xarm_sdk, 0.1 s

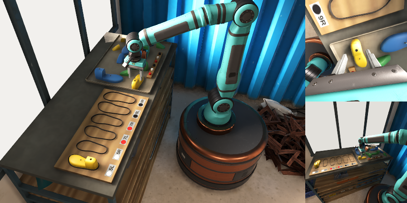R 545 221 77, 0 0 -100, 100 2 0, 56. Camera 61 1299 1025, 24 -68 -70, -94 -34 1
arm.set_servo_cartesian([545.0, 221.5, 77.4, 179.9, 0.0, 91.0])
arm.set_gripper_position(432)

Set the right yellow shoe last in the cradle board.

arm.set_servo_cartesian([545.3, 221.8, 65.3, 179.9, 0.0, 91.1])
